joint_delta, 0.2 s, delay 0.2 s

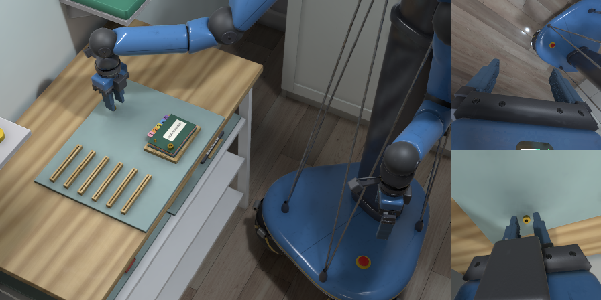R joints 28 31 64 0 -95 -134, 555 -469 52, 0 1 -100, 96 28 0, 28. L joints 21 -24 138 1 -114 116, 267 282 105, 3 -1 -100, -69 -72 -1, 94. Torso joints 673. Base. Camera 1164 850 1607, -38 -50 -78, -80 61 0

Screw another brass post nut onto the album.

R510511477497518470500 L499500500499500501500 B500500500
